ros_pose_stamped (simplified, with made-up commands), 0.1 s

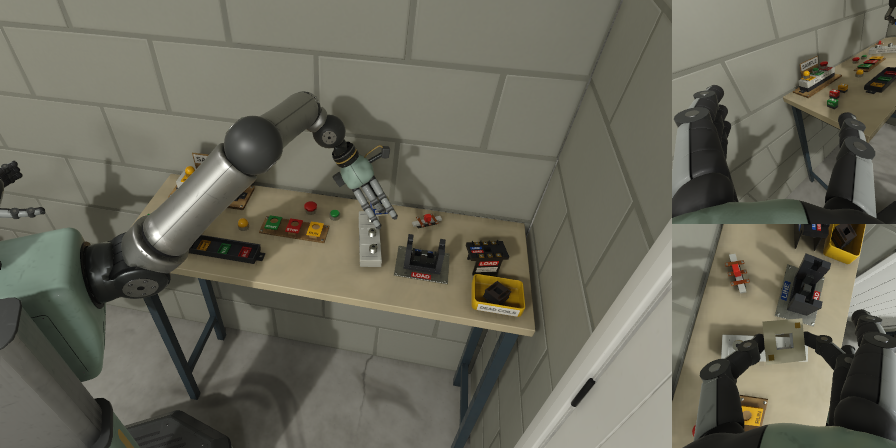R 187 -802 1059, -30 -48 -83, -95 22 22, 37, tips 0 -28 145, 23 81 144, 0 26 146, -23 78 145. L 506 54 1072, 40 -91 -7, -88 -37 -31, 126, tips 0 76 145, 23 -74 147, 0 -74 147, -23 -74 147. Base. Camera -627 -415 1853, 68 -23 -70, -31 -95 0
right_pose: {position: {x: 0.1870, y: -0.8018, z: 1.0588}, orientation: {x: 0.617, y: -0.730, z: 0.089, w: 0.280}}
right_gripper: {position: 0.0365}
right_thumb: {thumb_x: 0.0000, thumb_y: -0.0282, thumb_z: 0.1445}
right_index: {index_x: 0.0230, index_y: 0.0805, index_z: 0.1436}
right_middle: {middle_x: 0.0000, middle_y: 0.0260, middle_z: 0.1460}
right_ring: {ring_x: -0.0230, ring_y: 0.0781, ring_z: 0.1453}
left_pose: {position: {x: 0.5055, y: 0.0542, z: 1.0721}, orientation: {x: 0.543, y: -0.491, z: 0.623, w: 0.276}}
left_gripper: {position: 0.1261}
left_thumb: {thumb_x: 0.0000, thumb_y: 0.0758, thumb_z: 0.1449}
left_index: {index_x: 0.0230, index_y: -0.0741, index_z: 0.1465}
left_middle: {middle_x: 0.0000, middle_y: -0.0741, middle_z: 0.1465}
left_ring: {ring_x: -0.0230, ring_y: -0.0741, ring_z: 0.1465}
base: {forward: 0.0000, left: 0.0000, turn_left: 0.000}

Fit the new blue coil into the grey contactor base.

right_pose: {position: {x: 0.1471, y: -0.8360, z: 1.0566}, orientation: {x: 0.577, y: -0.760, z: 0.075, w: 0.288}}
right_gripper: {position: 0.0219}
right_thumb: {thumb_x: 0.0000, thumb_y: -0.0116, thumb_z: 0.1395}
right_index: {index_x: 0.0230, index_y: 0.0780, index_z: 0.1452}
right_middle: {middle_x: 0.0000, middle_y: 0.0031, middle_z: 0.1382}
right_ring: {ring_x: -0.0230, ring_y: 0.0777, ring_z: 0.1455}
left_pose: {position: {x: 0.5056, y: 0.0542, z: 1.0721}, orientation: {x: 0.543, y: -0.490, z: 0.623, w: 0.277}}
